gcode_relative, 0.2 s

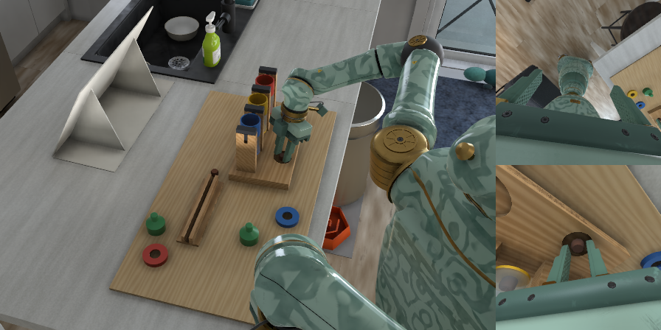R 97 -611 959, 20 5 -98, -23 97 0, 27. L 435 49 1297, 0 0 -100, 0 -100 0, 110. Base. Camera 599 312 1983, -28 -64 -71, -92 40 0

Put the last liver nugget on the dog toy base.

T1 G91 G1 X-0.4 Y0.1 Z5.3
